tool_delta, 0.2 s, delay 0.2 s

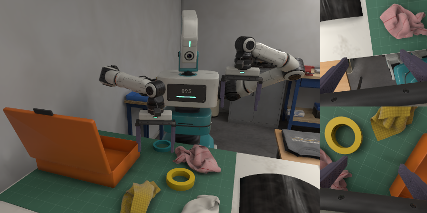R -25 501 854, -1 100 -2, -100 -1 5, 126. L 335 348 947, 0 100 0, -95 0 32, 126. Base. Camera 629, 0 34 94, 100 1 0

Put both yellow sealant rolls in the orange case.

R533419519502499474500 L500500500500500500500 B500500500
